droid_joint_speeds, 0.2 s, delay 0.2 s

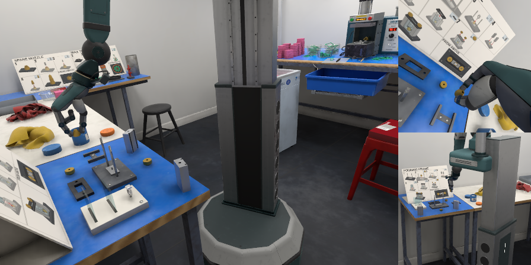R joints 34 82 84 -23 -3, 545 -316 915, -1 -3 -100, 85 -53 0, 6, tips 15 31 124, 16 60 126, 6 44 63. Torso joints 965. Base. Camera 969 345 1164, -80 -46 -39, -46 88 -10

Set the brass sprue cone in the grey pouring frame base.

[-0.26, -0.14, 0.32, -0.19, 0.00, 1.00, 0.000, 0.000, 0.000, 0.000, 0.000, 0.000, 0.000, 0.000, 0.000, 0.000, 0.000, 0.000, 0.00]
